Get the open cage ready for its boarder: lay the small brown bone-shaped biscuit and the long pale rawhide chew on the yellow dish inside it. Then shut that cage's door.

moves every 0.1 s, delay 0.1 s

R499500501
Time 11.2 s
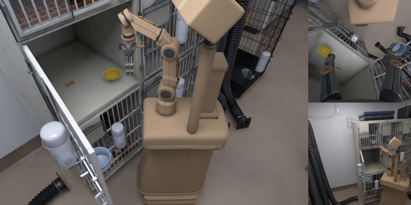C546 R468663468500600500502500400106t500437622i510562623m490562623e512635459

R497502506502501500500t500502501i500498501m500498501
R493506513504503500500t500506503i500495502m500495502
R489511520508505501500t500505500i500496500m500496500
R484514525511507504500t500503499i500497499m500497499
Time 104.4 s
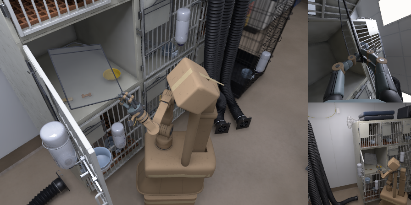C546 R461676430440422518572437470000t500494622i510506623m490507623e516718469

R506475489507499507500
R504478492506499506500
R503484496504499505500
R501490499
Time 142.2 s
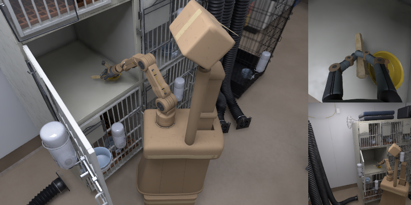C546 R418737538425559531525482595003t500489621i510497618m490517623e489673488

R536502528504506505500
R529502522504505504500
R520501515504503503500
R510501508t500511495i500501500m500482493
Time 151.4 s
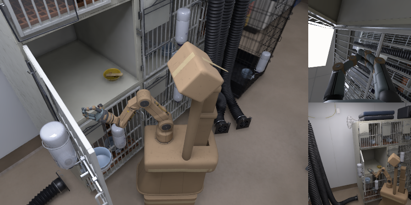C546 R411714440429433479436574481000t500497620i510502622m490502622e483710456

R500520501e500520500
R499519501e500520500
R499519501e500520500
R500520501e500520500
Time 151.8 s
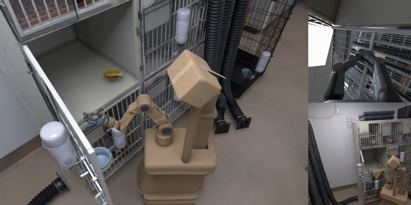C546 R410722439429433479436574481000t500497620i510502622m490502622e483719456

R500520501e500520500
R500519501e500520500
R499520501e500520500
R499520501e500520500
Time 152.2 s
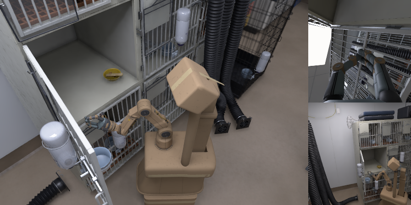C546 R411731439429433479436574481000t500497620i510502622m490502622e483727456

R500520501e500520500
R500519501e501520500
R499519501e501520500
R499517501t500499500e502519500
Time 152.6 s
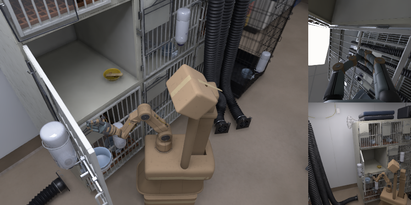C546 R411741439429433479436574481000t500497620i510502622m490502622e483736456

R500514501e504518501
R500510501e503513500
R500506501e500507500
Ri500501500
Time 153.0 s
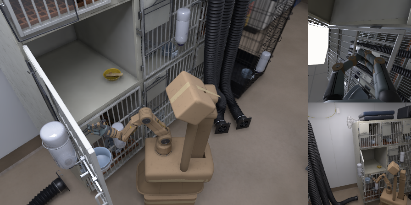C546 R411745439429433479436574481000t500497620i510502622m490502622e484742456

hold
R499501501
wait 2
R500501501
R500505501e500505500
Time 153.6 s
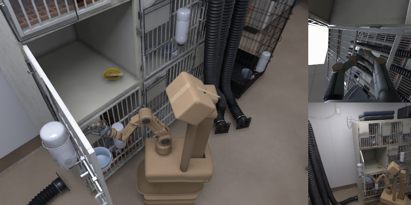C546 R411745439429433479436574481000t500497620i510502622m490502622e484742456

R499512501e500512500
R499518501e500519500
R500523501e498522500
R500527501e496523499
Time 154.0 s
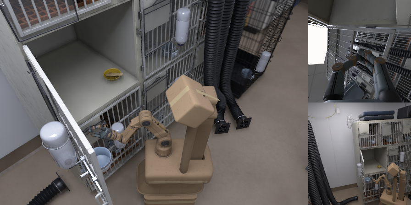C546 R411755439429433479436574481000t500497620i510502622m490502622e484749456

R499524501e497522499
R499520501e500521500
R500521501e500521500
R500521501e500521500
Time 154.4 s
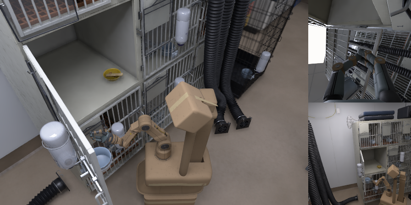C546 R411763440429433479436574481000t500497620i510502622m490502622e483759456

R500520501e501520500
R500519501e501520500
R499520501e500520500
R499520501e499520500
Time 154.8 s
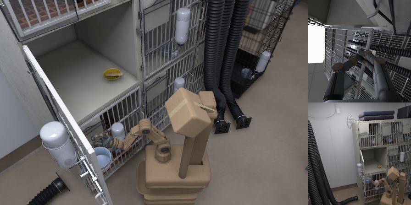C546 R411772440429433479436574481000t500497620i510502622m490502622e483768456

R500518501e501519500
R500513500e505517500
R499507500e504510500
hold
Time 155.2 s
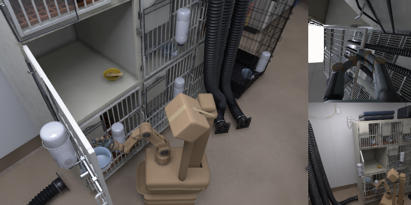C546 R410778439429433479436574481000t500497620i510502622m490502622e484774456

hold
hold
hold
R500499491500498501500
R500497478499495502500
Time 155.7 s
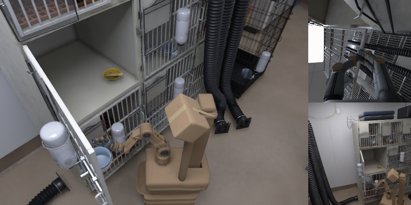C546 R410778439429433479436574481000t500497620i510502622m490502622e484774455

R500496464498491503500
R500495455498489504500
R500494451498488505500
R499493449498488505500
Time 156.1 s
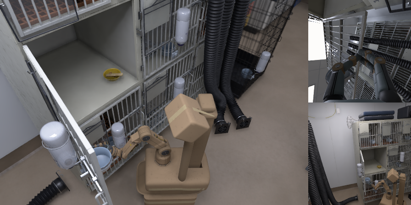C546 R411775422436429472435570470000t500497620i510502622m490502622e481777448

R499494449498488505500
R497494451498488504500
R489495456499490503500
R481497462500493503500
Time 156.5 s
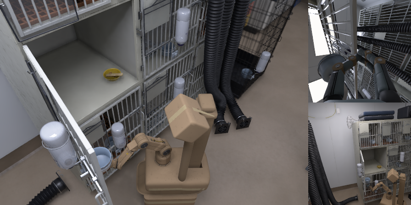C546 R410772399447423465437564457000t500497620i510502622m490502622e476784439

R475499471
R472500478500499500500
R473499483
R476497487
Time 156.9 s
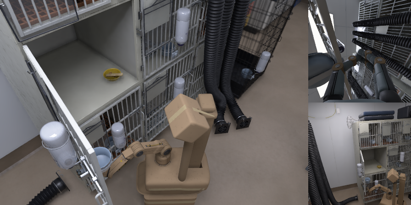C546 R399772387450422463437562453000t500497620i510502622m490502622e468797433

R484487492
R491476497
R497470500
R501471503499500501500
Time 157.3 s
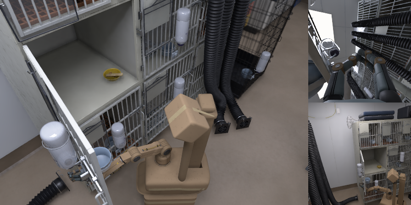C546 R393764383450422462437562454000t500497620i510502622m490502622e467801432

R507480507496500504500
R512489511494500507500
R514493512493500509500
R515493513493501510500
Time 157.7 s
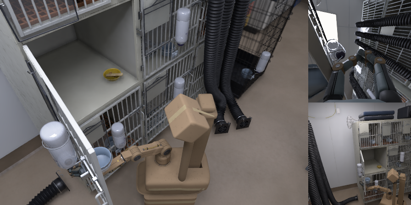C546 R397757386456416467433555450000t500498620i510503622m490503622e467800432

R515493513493501510500
R515494513493500509500
R515495514494501508500
R515496516495501508500
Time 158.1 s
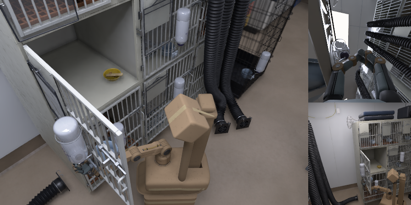C546 R403754391468408477426540446000t500497620i510503622m490503622e467800433

R515497518496501506500
R514498519497502503500
R514498520498502502500
R514499520499502501500
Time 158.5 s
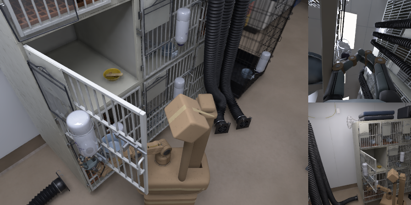C546 R410753399474405482422531446000t500497620i510503622m490503622e470793436

R513499521500503500500
R511499522500504500500
R509499523500504501500
R507500523500504501500
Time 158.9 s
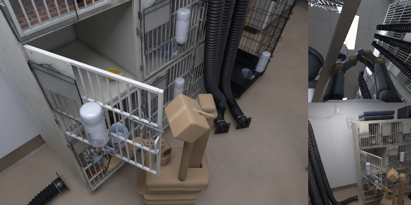C546 R415753408473405483419531450000t500497620i510503622m490503622e474785441

R505500523499505500500i500499500
R504499523499505500500
R502499523500505500500
R500500523500506500500
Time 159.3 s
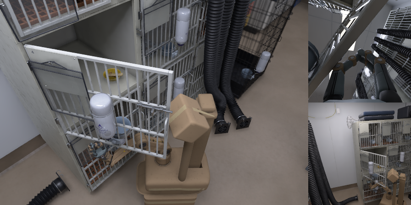C546 R418753418472405485416531456000t500497620i510502622m490503622e477781445

R499500519499505500500
R500499513499503501500
R500500507
R499500503500500500500
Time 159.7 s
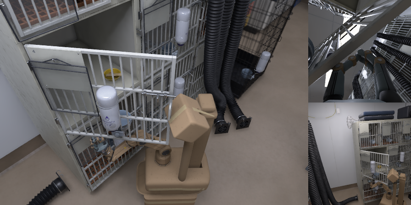C546 R418753425472405487413531461000t500497620i510502622m490503622e477780448

R499500501
hold
hold
hold
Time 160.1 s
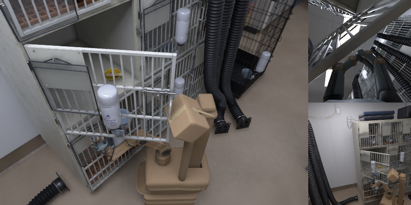C546 R418753425472405487413531461000t500497620i510502622m490503622e477780448

hold
hold
R500500502500501500500
R499500504
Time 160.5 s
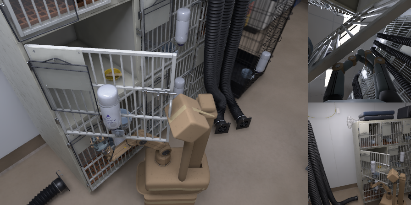C546 R418753425472405487413531461000t500497620i510502622m490503622e477780448

R499500506500501500500
R499500507500502500500m500499500
R499500508
R498500508500502500500
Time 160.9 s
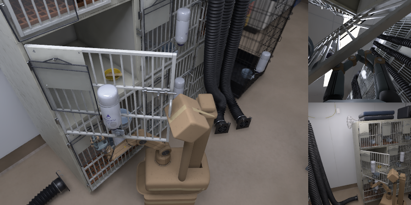C546 R417753427472405488412531463000t500497620i510502622m490502622e477780449

R498500508500502499500
R499500507500502499500
R499500508500502499500
R499500510
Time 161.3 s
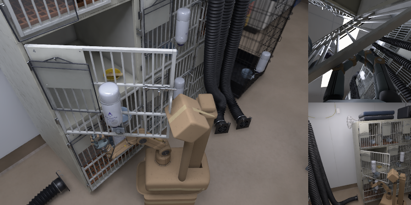C546 R417753430470405488411532466000t500497620i510502622m490502622e478779450

R499500511500501499500
R499500512500501499500
R499501513500501499500
R499501515500501498500
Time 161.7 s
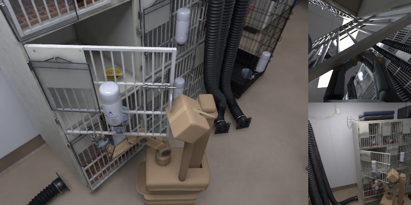C546 R417753431469406489410533471000t500499620i510503623m490503623e478779450

R499501518501501497500
R498500501500499500500i500499500m500499500
Rt500495501i500501500m500501500
R498501497t500494501i500504500m500504500
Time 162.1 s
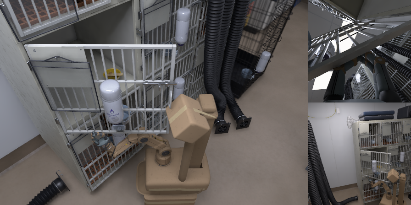C546 R417753433468406491410533472000t500497620i510503623m490503623e478779450

Rt500494502i500506501m500506501
R498501499
Ri500502501m500502501
R498503500500500500500
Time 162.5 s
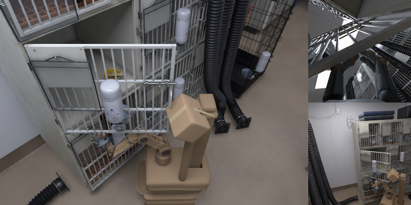C546 R417753432468406490410534471002t500491622i510508623m490508623e478779450

R498505501e501504500
R498505501t500501500
hold
Rm500499499
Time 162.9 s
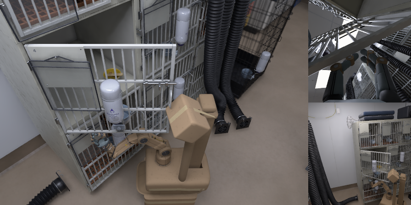C546 R417754432468406490410533471002t500491622i510508624m490508624e478780450

Ri500499499
hold
hold
R497500502
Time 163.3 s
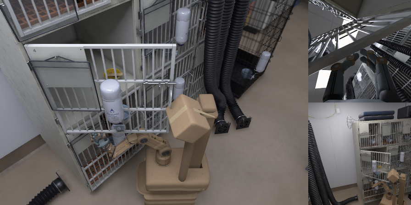C546 R417754432468406490410533471001t500492622i510507623m490507623e478780450

R497500503500500499500
R498499505
R498499507500500499500
R497499511500501498500
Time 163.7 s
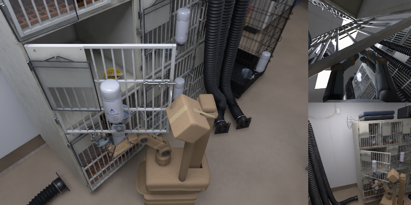C546 R417754433467406489410534472000t500492622i510507623m490507623e479780451

R497498517500501497500
R498499524500502496500t500500501
R500500526501504495500
R503501522502506495500
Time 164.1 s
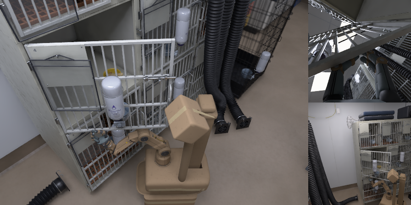C546 R416754440463408491411539476000t500492622i510507623m490507623e482777454

R502502521502507495500
R501502521501509494500
R501502521500510493500
R501502520500511492500i500499500
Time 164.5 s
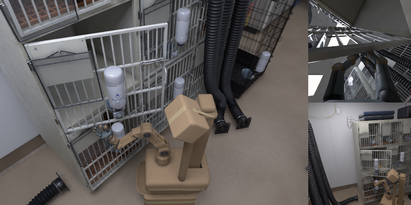C546 R417755449454412493412547488000t500492623i510507623m490507623e487774457

R501502517500512492500
R500502515500511493500
R500501515499510495500
R501501514499509496500
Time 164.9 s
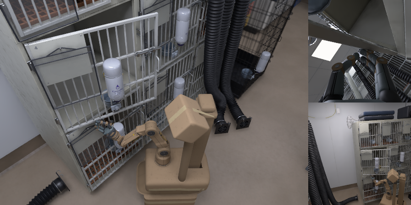C546 R417756457444417502417556502000t500492623i510506623m490507623e493772458

R501500514500507496500i500501500
R500500513500506496500
R500500512499506497500
R500500511499505498500i500501501
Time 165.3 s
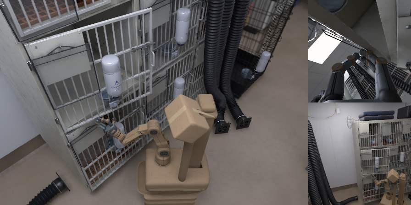C546 R418756462440421508421561510000t500492623i510506623m490507623e496771459

R499500511500505498500i500501501
R499500511500504498500
R499500510500503499500
R498500509500503499500
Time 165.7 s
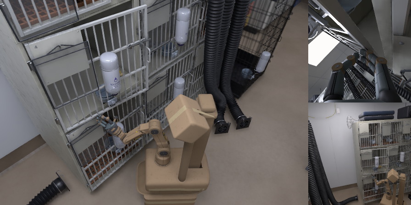C546 R418756467438422513424563515000t500492623i510506623m490507623e497770460

R498500509499503499500
R499500509499503499500
R499500509500503499500
R498499508
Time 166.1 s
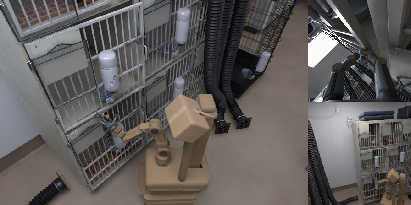C546 R417756470438423516425564519000t500492623i510506623m490507623e497770460

R497499508500501500500i500502500
R497500508500502500500
R497500508
R497500507
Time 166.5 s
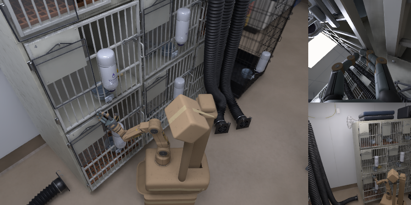C546 R416756473438423517426564521000t500492623i510506623m490507623e496771461

R496500507499501500500
R496500508i500505502
R496499508i500508503
Ri500510505
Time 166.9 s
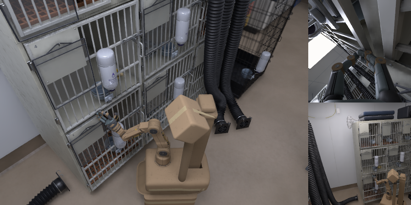C546 R416756474438424518426564521000t500492623i510500620m490507623e496771461

R497499506i500513505
Ri500515506
Ri500516506
Ri500518507
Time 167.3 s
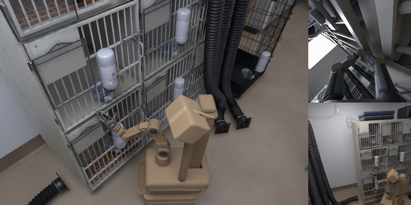C546 R416756474438424518426565520000t500492623i510499620m490507623e495771461

R499498506501501500500t500504499i500510505m500498500
R506497504503503501500t500504498i500507503
R515496502506506502500t500507497i500503502m500496499
R528494499510510503500t500503498i500503501m500499499
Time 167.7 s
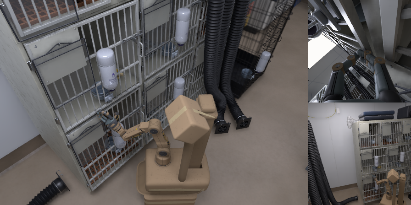C546 R418755475439423518427564525000t500494622i510503622m490505623e498770461

R538492499513514504500t500498500i500503501m500502500
R540489512514518503500t500491501i500508501m500507501
R539487527515522502500t500495501i500504501m500504501
R537487535515523501500t500492501i500508500m500508500
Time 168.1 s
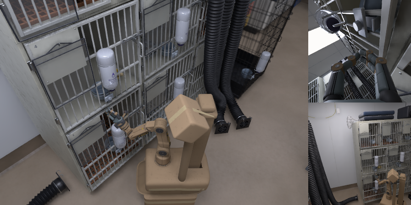C546 R434751479446417516434554552003t500491622i510508623m490508623e510768460

R536487537514523501500t500497500i500503500m500503500
R536487537513524501500t500493500i500507500m500507500
R535485537513524501500t500498500i500502500m500502500
R533480535513526499500t500493500i500507500m500507500
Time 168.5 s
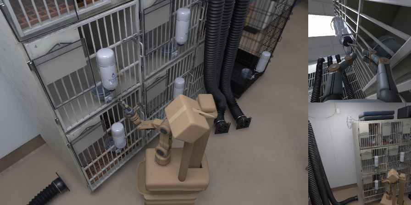C546 R451745494452414515457538582014t500485622i510514623m490514623e515769457

R532474533512528496500t500498500i500502500m500503500
R530468530510530494500t500493500i500507500m500507500
R527464527509533492500t500498500i500502500m500502500
R526461526509534491500t500493500i500507500m500506500
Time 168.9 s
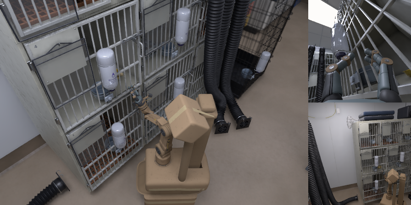C546 R466731509452415521505521598026t500479622i510520623m490520623e516769450

R525461524508534490500t500498500i500502500m500502500
R521464516505535487500t500494500i500506500m500506500
R516468509502535485500t500498500i500502500m500503500
R511476504501528487500t500496500i500504500m500504500
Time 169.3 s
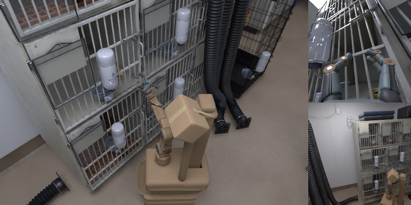C546 R474717516451420535550507586034t500475622i510524623m490524623e516771444

R507484502500520491500
R504492502500511495500
hold
R499500501
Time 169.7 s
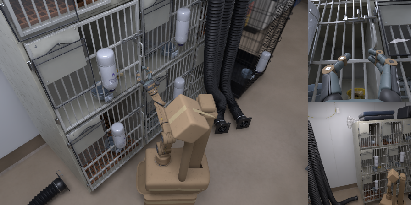C546 R477711517452426547570499571040t500472622i510526623m490526623e516771442

hold
hold
R498497501
R498491501e501491500
